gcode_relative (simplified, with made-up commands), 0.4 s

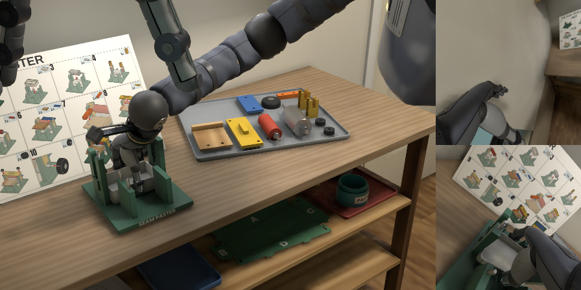R 598 -142 41, -1 0 -100, 65 -76 -1, 71, tips 16 6 124, 23 92 126, 6 91 125, -10 43 56, -22 42 51. L 397 464 514, 0 0 -100, -100 0 0, 96, tips 15 12 123, 21 -106 124, 4 -106 125, -13 -107 122, -28 -104 102. Base. Camera 282 738 619, 12 -87 -48, -99 -12 -4

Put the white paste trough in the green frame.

T1 G91 G1 X0.0 Y0.0 Z0.0 A0.0 B0.0 C0.0 S88.1
T1 M100 (thumb) -1.0 -14.3 -0.1
T1 M100 (index) 0.1 8.8 -0.2
T1 M100 (middle) 0.1 9.1 0.0
T1 M100 (ring) 0.1 -2.2 2.6
T1 M100 (little) -0.2 -1.2 1.3
